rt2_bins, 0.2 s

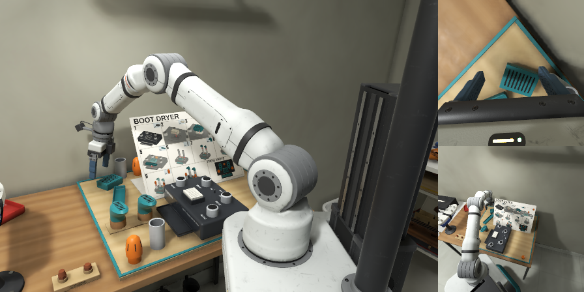R 600 -492 82, 18 -2 -98, -14 -99 0, 94. Base. Camera 228 565 574, -6 -94 -35, -100 5 3

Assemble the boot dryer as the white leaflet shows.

0 126 128 130 129 135 155 37 128 128 128
